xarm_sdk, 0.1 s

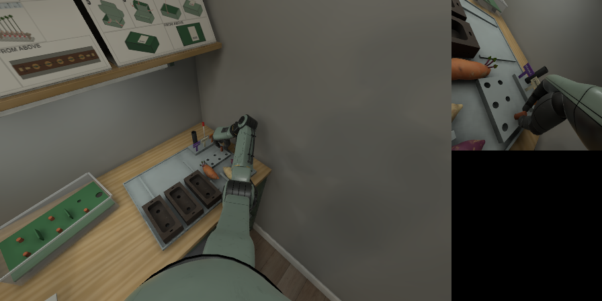R 796 -192 64, 24 -7 -97, 59 80 9, 2, tips 19 40 149, 22 71 150, 8 52 90, -13 49 79. Base. Camera 108 -22 748, 68 -19 -71, -27 -96 0
arm.set_servo_cartesian([796.4, -191.6, 63.8, 174.8, 13.6, 142.7])
arm.set_gripper_position(15)
arm.move_thumb(19.4, 40.3, 148.7)
arm.move_index(21.5, 70.9, 150.4)
arm.move_middle(8.2, 51.9, 89.7)
arm.move_ring(-13.2, 48.5, 79.3)
base.move(0.0, 0.0, 0.0)

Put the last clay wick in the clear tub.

arm.set_servo_cartesian([796.4, -191.6, 63.7, 174.8, 13.6, 142.7])
arm.set_gripper_position(2)
arm.move_thumb(19.9, 44.7, 147.1)
arm.move_index(21.9, 66.0, 148.8)
arm.move_middle(8.2, 52.4, 87.7)
arm.move_ring(-13.2, 48.7, 78.5)
base.move(0.3, 0.0, 0.0)
